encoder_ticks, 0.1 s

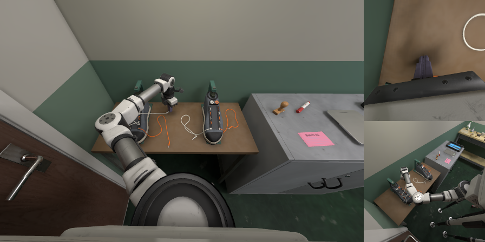R joints -49 83 91 81 97 88 18, 825 88 14, 1 0 -100, -76 -65 0, 0. Torso joints 617. Base. Camera 246 1 603, 63 1 -77, 1 -100 0
1487,2995,3082,2970,3149,3047,2248,0,617,0,0,2048

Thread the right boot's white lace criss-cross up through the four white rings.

1488,2994,3083,2968,3149,3047,2254,15,617,0,0,2048
